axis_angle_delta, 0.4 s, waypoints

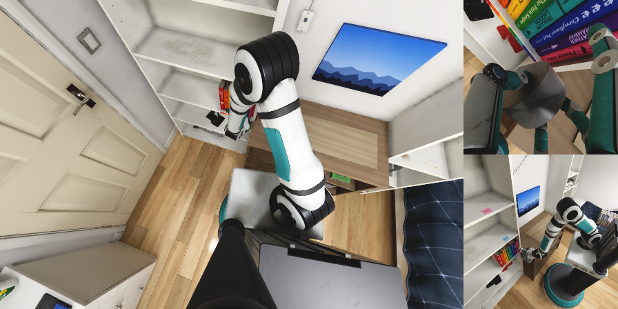R 520 210 115, 70 -13 -71, -18 -98 0, 42, tips 0 -30 146, 89 -29 146, 15 23 146, -16 23 146, -89 -29 145. Base. Camera -2 196 905, 36 6 -93, 16 -99 0

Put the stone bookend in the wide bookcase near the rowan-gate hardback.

position: -0.1 0.1 0.3; rotation: 0.30 -0.90 -0.32 0.2; gripper: 2.6; thumb: 0.0 2.9 -1.6; index: 0.0 0.0 0.0; middle: 0.1 -2.8 -1.3; ring: 0.3 -1.9 -0.8; little: -0.1 -0.1 0.0
base: 1.9 11.0 -0.1
